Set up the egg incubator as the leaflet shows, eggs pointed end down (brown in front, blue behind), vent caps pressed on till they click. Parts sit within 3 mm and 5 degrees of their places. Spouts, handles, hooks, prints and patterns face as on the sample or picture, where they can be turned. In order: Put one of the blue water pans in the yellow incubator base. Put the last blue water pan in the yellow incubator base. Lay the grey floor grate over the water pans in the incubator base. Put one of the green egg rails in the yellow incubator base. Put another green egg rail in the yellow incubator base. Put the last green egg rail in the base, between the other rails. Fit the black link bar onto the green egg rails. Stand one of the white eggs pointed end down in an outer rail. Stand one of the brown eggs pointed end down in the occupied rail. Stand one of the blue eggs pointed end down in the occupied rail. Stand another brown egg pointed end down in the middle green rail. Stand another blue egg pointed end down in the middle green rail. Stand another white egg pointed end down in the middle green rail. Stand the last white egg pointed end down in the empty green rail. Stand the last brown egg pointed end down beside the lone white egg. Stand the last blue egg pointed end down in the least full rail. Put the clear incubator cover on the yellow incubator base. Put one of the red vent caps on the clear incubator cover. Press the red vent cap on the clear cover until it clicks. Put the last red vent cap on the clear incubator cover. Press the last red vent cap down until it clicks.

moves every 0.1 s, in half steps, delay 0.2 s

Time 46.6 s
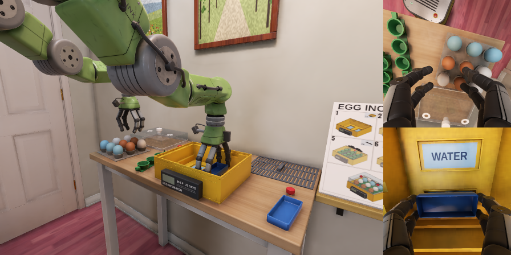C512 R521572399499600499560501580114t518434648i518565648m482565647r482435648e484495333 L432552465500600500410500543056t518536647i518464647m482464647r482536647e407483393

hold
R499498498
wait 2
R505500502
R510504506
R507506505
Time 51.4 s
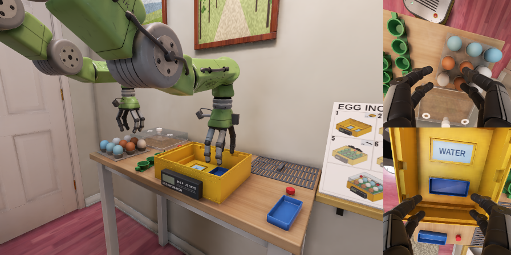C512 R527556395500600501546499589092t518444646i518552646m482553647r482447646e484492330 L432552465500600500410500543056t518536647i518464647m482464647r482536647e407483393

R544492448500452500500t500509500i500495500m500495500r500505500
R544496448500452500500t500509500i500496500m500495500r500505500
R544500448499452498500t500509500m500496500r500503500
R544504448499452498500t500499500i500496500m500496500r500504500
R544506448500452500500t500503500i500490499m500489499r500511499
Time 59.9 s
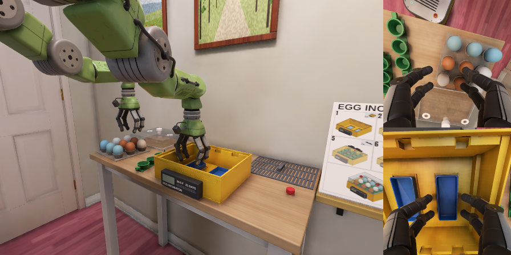C512 R503567415500600500420500560054t518464646i518535646m482535646r482465646e479489343 L432552465500600500410500543056t518536647i518464647m482464647r482536647e407483393

R545460461500510500500t500512500i500488500m500488500r500511500
R553472455498510501500i500493500m500492500
R554480454498512501500t500504499i500494499m500494499r500506499
R556484453500512500500t500501500i500498500m500499500r500501500
R556486453499512498500t500501500m500499500r500501500
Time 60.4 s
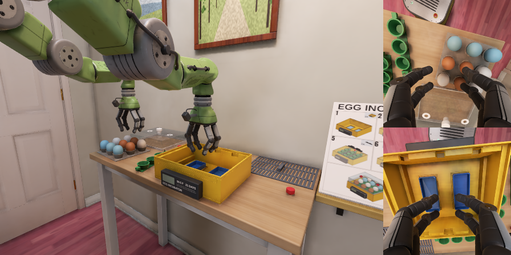C512 R513556406499600500425499566031t518477646i518524646m482523646r482476646e481488336 L432552465500600500410500543056t518536647i518464647m482464647r482536647e407483393

R554486454499512498500t500506499i500492498m500492498r500507498
R551488456499512498500t500501500i500499500m500499500r500501500
R544492459500510500500t500502500i500497500m500497500r500502500
R539492467500508500500t500506498i500491497m500491497r500508498
R529494474500506500500t500500501i500499500m500499500r500500501
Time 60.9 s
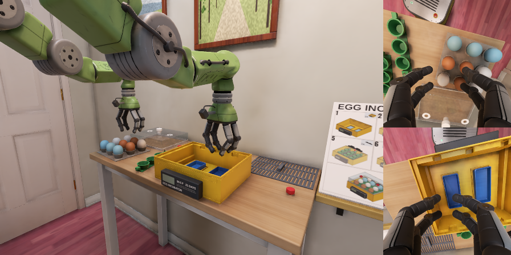C512 R527553395500600501432500574022t518480646i518519646m482519646r482481645e484489330 L432552465500600500410500543056t518536647i518464647m482464647r482536647e407483393

R518494483t500498501i500503501m500503501e508490498
R507496492i500506502
R500498496499502498500
hold
R499498498500500500500r500499500
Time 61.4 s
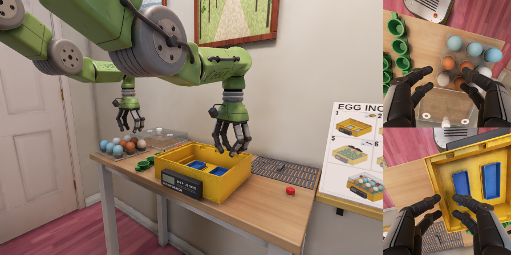C512 R533552390500600501435499576022t518480646i518519646m482519646r482481646e486487328 L432552465500600500410500543056t518536647i518464647m482464647r482536647e407483393

B503500502
B511500508
B523499517
B534499525
B543499532
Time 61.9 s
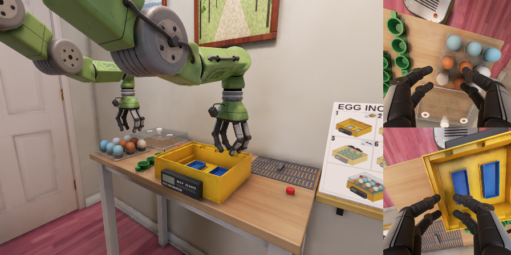C512 R533551393500600501434500575023t518480646i518519646m482519646r482480646e487487330 L431551467501600500409501541056t518536647i518464647m482464647r482536647e407483394

B549500536
B552500538
B550500537
B545500534
B537500528
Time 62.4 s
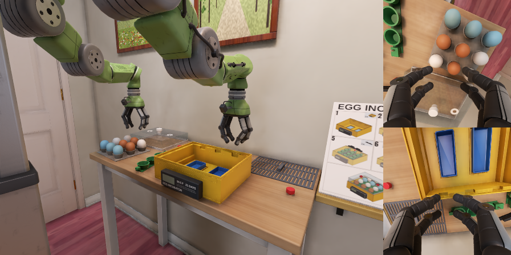C512 R543552423500600500426500567023t518480646i518519646m482519646r482480646e503487353 L433552484500600500405500530056t518536647i518464647m482464647r482536647e416483407

B527499521
B515499512
hold
hold
hold
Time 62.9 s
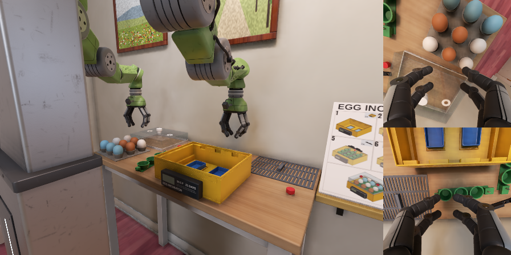C512 R546552443500600500420500561023t518480646i518519646m482519646r482480646e513487371 L431552495500600499403500522056t518536647i518464647m482464647r482536647e422483417

hold
R503502503
hold
hold
hold
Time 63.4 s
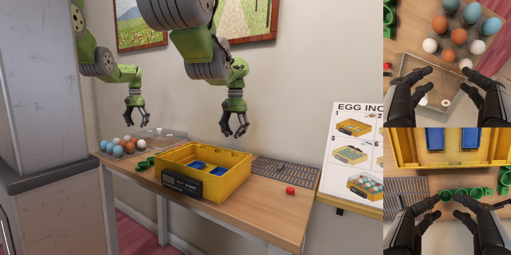C512 R545551442500600500421500561023t518480646i518519646m482519646r482480646e513487372 L431551494500600500403500523056t518536647i518464647m482464647r482536647e422483417

hold
R515498487
R534504481
R556516472
R573524465
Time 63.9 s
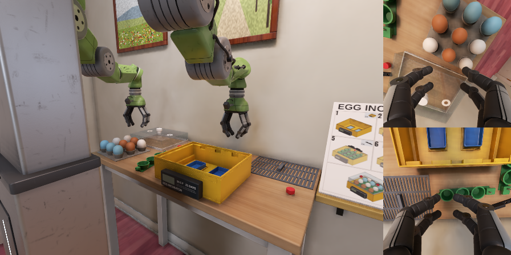C512 R548552441500600500421500561023t518480646i518519646m482519646r482480646e514487371 L431551494500600500403500523056t518536647i518464647m482464647r482536647e422483417

R585528457
R590528454
R592528451
R590528454
R587530457
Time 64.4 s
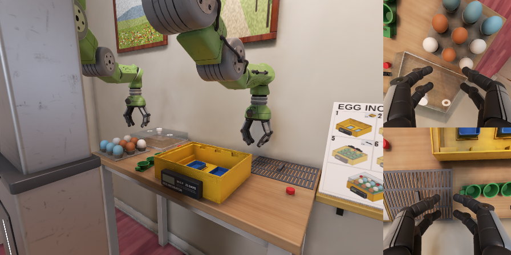C512 R568558432499600500421499561023t518480646i518519646m482519646r482480646e520488370 L431552494500600500403500523056t518536647i518464647m482464647r482536647e422483417

R578534462
R558538470
R532538482
R512524492
R501506498
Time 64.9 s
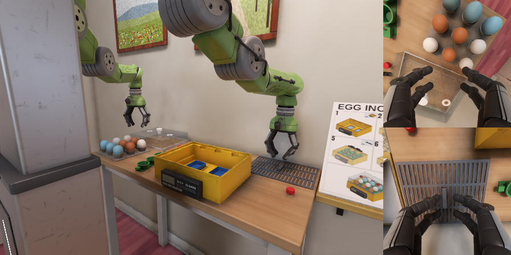C512 R587568422499600500421499561023t518480646i518519646m482519646r482480646e531488371 L431552494500600500403500523056t518536647i518464647m482464647r482536647e422483417

hold
hold
hold
hold
R501512502
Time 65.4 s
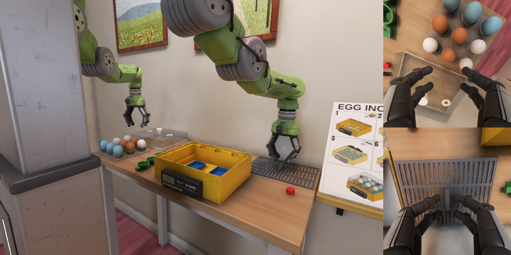C512 R588570422500600500421500561023t518480646i518519646m482519646r482480646e533488371 L431551494500600500403500523056t518536647i518464647m482464647r482536647e422483417

R501526502
R498532501500498500500
R498528501
R498522501
R499518498
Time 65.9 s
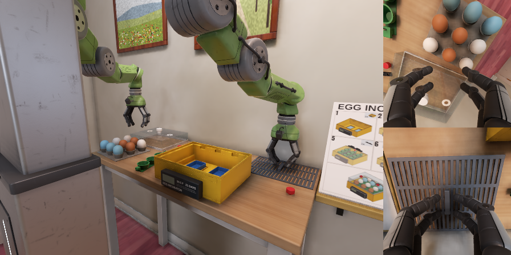C512 R588575422500600500420500560023t518480646i518519646m482519646r482480646e534488373 L431552494500600500403500523056t518536647i518464647m482464647r482536647e422483417

R499508498
hold
hold
Rt500502500i500498500m500498500r500502500
Rt500505500i500496500m500496500r500504500
Rr500504500
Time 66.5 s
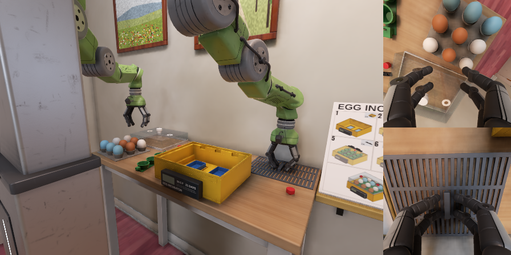C512 R588578422500600500420500560023t518480646i518519646m482519646r482480646e535489373 L431551494500600500403500523056t518536647i518464647m482464647r482536647e422483417

Rt500505500i500496500m500496500r500504500
Rt500505500i500496500m500496500r500504500
Rt500505500i500496500m500496500r500504500
Rt500505500i500496500m500496500r500504500
Rt500499500i500501500m500501500r500504500
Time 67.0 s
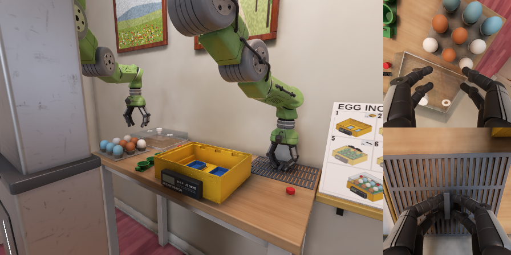C512 R588578422500600500420500560012t518487647i518514646m482514646r482485646e535489373 L431552494500600500403500523056t518536647i518464647m482464647r482536647e422483417

Rt500501500i500499500m500499500r500501500
Rt500511495i500486494m500486494r500513494
Rt500520491i500473487m500473487r500525487
Rt500525485i500465479m500466479r500533479
R499494498t500524486m500467480r500532480
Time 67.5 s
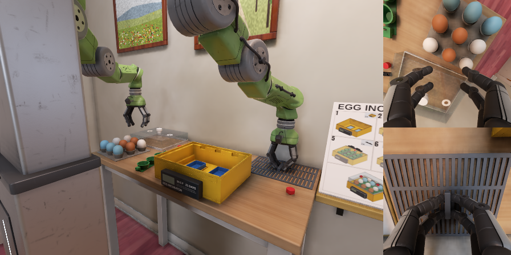C512 R588578422500600500420500560007t518490647i518513646m482512646r482489646e535489373 L431552494500600500403500523056t518536647i518464647m482464647r482536647e422483417

R499478498i500467480
R499454498t500523487m500468481r500531481
R500426500
R495406497
R479396494e477478486
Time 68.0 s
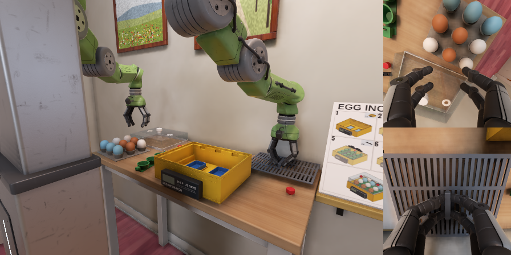C512 R588572422500600500420500560005t518491646i518512646m482511646r482490645e533488372 L431552494500600500403500523056t518536647i518464647m482464647r482536647e422483417

R457402490
R426426485
R402454480
R389478477
R384490477
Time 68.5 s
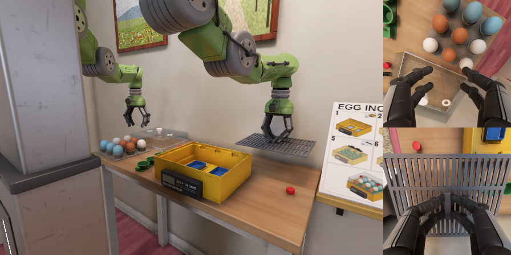C512 R578550420500600501420500560005t518491646i518512646m482511646r482490645e524486366 L431552494500600500403500523056t518536647i518464647m482464647r482536647e422483417

R384498477
R386504476
R386506476
R386506474
R384506475
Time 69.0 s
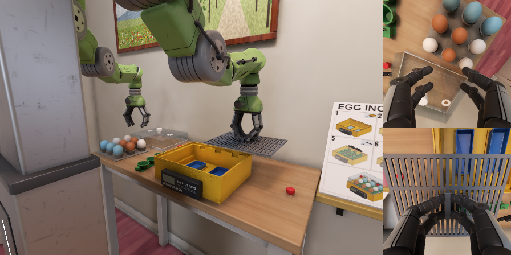C512 R548548415501600501420500560005t518491646i518512646m482511646r482490645e506489352 L431552494500600500403500523056t518536647i518464647m482464647r482536647e422483418

R384508477
R389514477
R399522478
R432536483
R465544490e500506485
